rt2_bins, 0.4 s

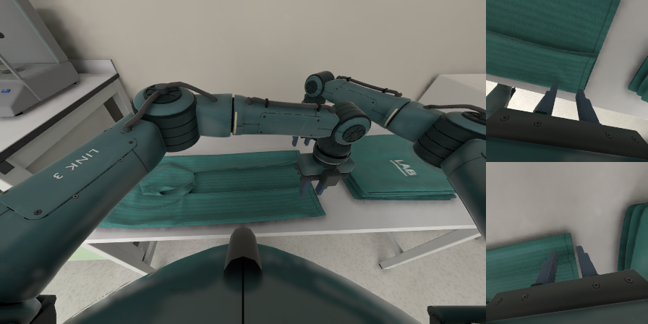R 590 -216 74, 0 0 -100, 9 -100 0, 36. L 364 -184 90, -2 0 -100, 9 -100 0, 36. Base. Head 0 46. Camera 110 0 461, 70 0 -72, 0 -100 0

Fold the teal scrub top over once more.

0 124 132 119 128 128 122 171 127 115 113 127 127 122 172 128 128 128 128 128
